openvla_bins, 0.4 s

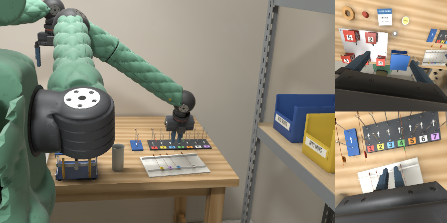R 35 117 1664, -14 75 65, 97 -3 23, 16. L -442 -186 1560, -5 95 31, 100 4 6, 110. Camera 711, 5 -95 -31

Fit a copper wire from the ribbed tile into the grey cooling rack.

107 165 76 109 121 120 37 128 128 128 128 128 128 255
